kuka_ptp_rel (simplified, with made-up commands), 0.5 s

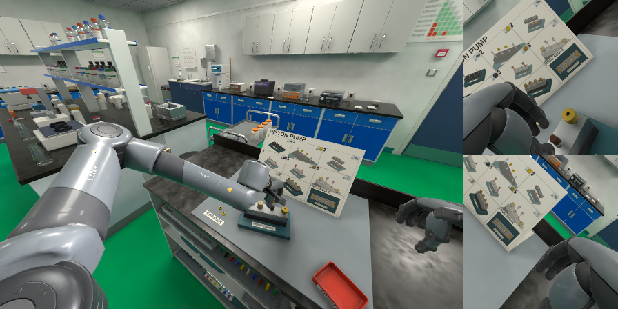R joints 51 103 -43 116 -95 59 -143, 515 -281 225, 0 0 -100, 100 0 0, 57, tips 17 10 124, 27 83 125, 6 84 125, -16 84 121. L joints 89 67 -98 126 43 -50 81, 561 58 136, 6 -3 -100, -95 32 -7, 20, tips 17 -28 124, 25 -65 124, 6 -65 125, -13 -40 66. Torso joints 606. Base. Camera 132 36 584, 78 34 -52, 40 -92 0

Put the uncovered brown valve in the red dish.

R: PTP_REL {A1 0.12, A2 0.05, A3 0.10, A4 0.01, A5 0.14, A6 0.18, A7 -0.04}
L: PTP_REL {A1 -0.29, A2 -1.60, A3 -2.14, A4 -1.21, A5 -2.98, A6 0.92, A7 2.30}
SET_torso({t1 -1.3})
